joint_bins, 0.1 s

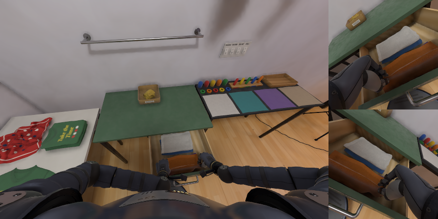R joints 26 60 -99 108 -26 -40 110, 292 -233 785, -6 13 -99, 99 15 -4, 0, tips 15 34 124, 22 49 125, 6 50 126, -13 47 121, -27 49 109. L joints 23 17 -102 98 -16 -83 116, 259 -20 785, -2 -15 -99, -99 -15 4, 0, tips 17 -33 124, 21 -48 125, 3 -44 124, -13 -47 122, -27 -49 110. Torso joints 863. Base. Head 0 52. Camera 125 0 1567, 62 0 -79, 0 -100 0

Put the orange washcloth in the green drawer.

135 125 122 125 134 127 127 0 128 128 128 128 128 128 128 128 128 128 128 128 128 128 128 129 129 129 127 132 133 128 1 128 128 128 128 128 128 128 128 128 128 128 128 128 128 128 127 128 128 128 128 128
